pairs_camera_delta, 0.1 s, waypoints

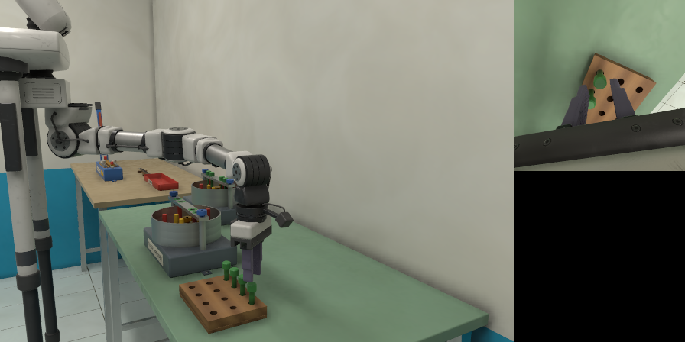R -10 220 894, 1 99 16, -41 15 -90, 32. Base. Camera 1290, 1 -99 -17

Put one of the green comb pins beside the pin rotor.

position x=-1 y=+8 z=+2 | base forward=+0 left=+0 turn_left=+0.0
